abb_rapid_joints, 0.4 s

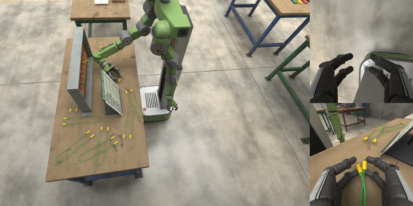R joints -15 23 33 13 103 -135 17, 402 89 868, -65 61 -45, 69 73 0, 22, tips 18 -19 147, 18 19 146, -18 16 146, -18 -15 145. L joints -17 -39 18 21 -1 -20 -153, -147 275 491, -27 11 -96, 96 1 -27, 40, tips 18 28 147, 18 -28 147, -18 -28 147, -18 28 147. Torso joints 752. Base. Camera 302 1073 2112, -14 -48 -87, -99 14 8
T_ROB_R: MoveAbsJ [-15.3,23.3,33.4,13.2,102.6,-134.7,16.8], vmax, fine, tool0;
T_ROB_R: g_MoveTo 21.8;
T_ROB_R: Set_thumb [18.4,-18.7,146.8];
T_ROB_R: Set_index [18.4,19.1,146.4];
T_ROB_R: Set_middle [-18.4,15.5,145.8];
T_ROB_R: Set_ring [-18.4,-14.9,145.2];
T_ROB_L: MoveAbsJ [-17.0,-38.6,17.8,20.9,-0.6,-19.9,-152.9], vmax, fine, tool0;
T_ROB_L: g_MoveTo 39.9;
T_ROB_L: Set_thumb [18.4,27.8,146.6];
T_ROB_L: Set_index [18.4,-28.0,146.6];
T_ROB_L: Set_middle [-18.4,-28.0,146.6];
T_ROB_L: Set_ring [-18.4,27.9,146.6];
Set_torso [751.6];
Set_base [0.0,0.0,0.0];

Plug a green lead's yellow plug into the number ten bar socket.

T_ROB_R: MoveAbsJ [-15.3,22.1,35.7,12.8,103.4,-135.5,18.0], vmax, fine, tool0;
T_ROB_R: g_MoveTo 31.9;
T_ROB_R: Set_thumb [18.4,-24.7,146.8];
T_ROB_R: Set_index [18.4,25.1,146.4];
T_ROB_R: Set_middle [-18.4,27.5,146.8];
T_ROB_R: Set_ring [-18.4,-28.0,146.5];
T_ROB_L: g_MoveTo 40.3;
T_ROB_L: Set_thumb [18.4,28.0,146.6];
T_ROB_L: Set_index [18.4,-28.4,146.2];
T_ROB_L: Set_middle [-18.4,-28.4,146.2];
T_ROB_L: Set_ring [-18.4,28.3,146.2];
